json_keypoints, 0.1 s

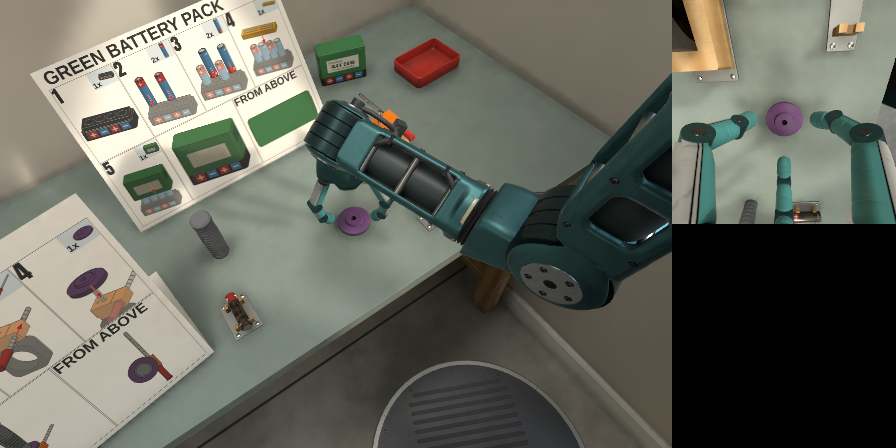R 373 204 55, 0 0 -100, -99 14 0, 70, tips 0 -44 153, 37 22 152, -37 22 153. Base. Camera -61 233 650, 56 0 -83, -15 -98 -10
{"arm": {"points": [372.9, 203.7, 174.9, 417.4, 197.4, 54.8, 328.2, 210.3, 54.9], "thumb": [0.0, -43.7, 152.6], "index": [37.4, 21.6, 152.2], "middle": [-37.5, 21.6, 152.6]}, "base": [0.0, 0.0, 0.000]}

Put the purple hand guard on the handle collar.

{"arm": {"points": [372.7, 203.6, 160.9, 418.2, 197.4, 41.0, 327.4, 210.5, 40.9], "thumb": [0.0, -44.2, 152.5], "index": [38.6, 22.3, 152.1], "middle": [-38.6, 22.4, 152.5]}}
